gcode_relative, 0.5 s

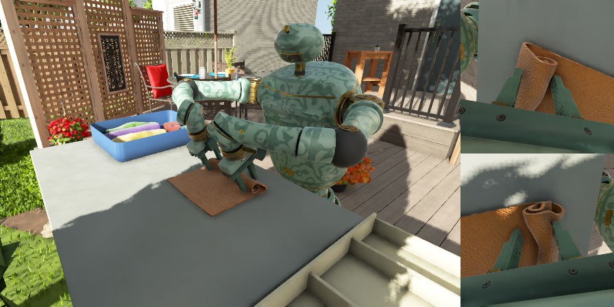R 482 -85 833, -43 -1 -90, -89 -14 42, 46. L 484 99 835, -44 0 -90, 90 6 -43, 43. Base. Camera 975 620 1232, -58 -72 -39, -78 62 1

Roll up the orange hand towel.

T1 G91 G1 X18.1 Y0.9 Z2.8 A-0.2 B-5.1 C0.1 S53.2
T2 G91 G1 X17.4 Y1.4 Z1.7 A0.0 B-5.5 C0.0 S50.7
